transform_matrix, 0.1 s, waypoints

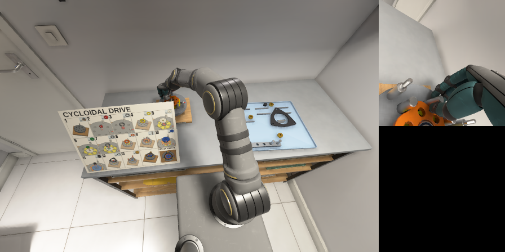R 593 225 104, 5 2 -100, 71 70 5, 3, tips 13 30 105, 21 47 106, 5 45 106. Base. Head -6 57. Camera 10 152 690, 55 -6 -83, -10 -99 0
matrix: -0.698 0.714 0.052 0.593 0.716 0.698 0.023 0.225 -0.020 0.053 -0.998 0.104; gripper: 0.003; thumb: 0.013 0.030 0.105; index: 0.021 0.047 0.106; middle: 0.005 0.045 0.106
base: 0.000 0.000 0.000
head: -0.103 0.987

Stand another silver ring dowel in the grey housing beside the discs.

matrix: -0.705 0.708 0.048 0.593 0.709 0.705 0.023 0.225 -0.017 0.050 -0.999 0.101; gripper: 0.001; thumb: 0.014 0.037 0.102; index: 0.019 0.041 0.103; middle: 0.005 0.043 0.105
base: 0.000 0.001 0.000
head: -0.107 0.987
